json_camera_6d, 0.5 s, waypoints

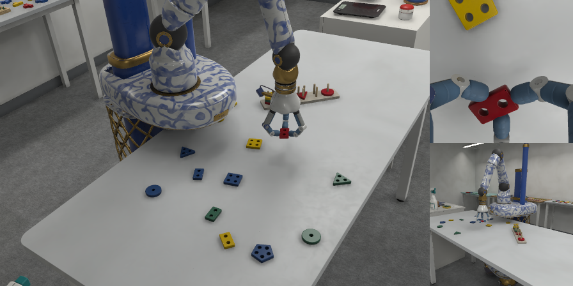R 210 -28 1366, 7 82 57, 95 -23 22, 27, tips 0 -23 132, 17 9 130, -19 11 131. Base. Camera 833, -7 -82 -57
{"arm": {"position": [0.210, -0.028, 1.366], "rotation": [-0.312, -0.520, 0.795, 0.947, -0.233, 0.220], "gripper": 0.027, "thumb": [0.000, -0.023, 0.132], "index": [0.017, 0.009, 0.130], "middle": [-0.019, 0.011, 0.131]}, "base": [0.000, 0.000, 0.000]}

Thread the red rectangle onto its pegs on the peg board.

{"arm": {"position": [0.263, -0.098, 1.458], "rotation": [-0.450, -0.485, 0.750, 0.891, -0.307, 0.336], "gripper": 0.012, "thumb": [0.000, -0.018, 0.129], "index": [0.015, 0.008, 0.129], "middle": [-0.015, 0.006, 0.128]}, "base": [0.000, 0.000, 0.000]}
